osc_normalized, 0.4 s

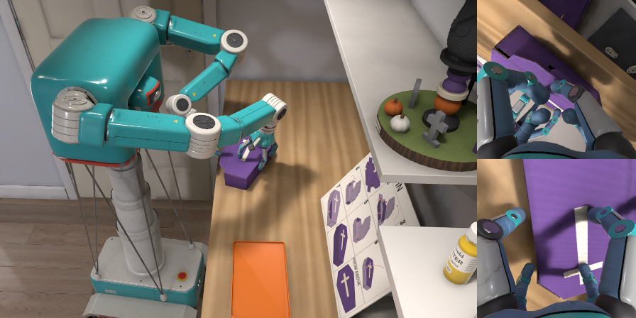R 465 38 59, -22 8 -97, -39 90 16, 97, tips 0 -55 123, 55 0 123, 0 55 123, -54 0 123. L 341 26 62, 62 -10 -78, -77 9 -63, 6, tips 0 0 122, 19 0 91, 0 -20 91, -19 0 91. Base. Camera 558 -1050 998, -10 74 -66, 99 14 1

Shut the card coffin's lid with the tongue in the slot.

[-0.001, 0.003, -0.001, 0.000, 0.000, 0.000, -0.53, 0.000, 0.000, 0.000, 0.000, 0.000, 0.000, 0.000, 0.000, 0.000, 0.000, 0.000, 0.000, 0.076, 0.001, -0.048, -0.001, -0.043, -0.014, 0.90, 0.000, 0.002, 0.006, 0.000, 0.000, 0.000, 0.000, 0.000, 0.000, 0.000, 0.000, 0.000, 0.000, 0.000, 0.000]
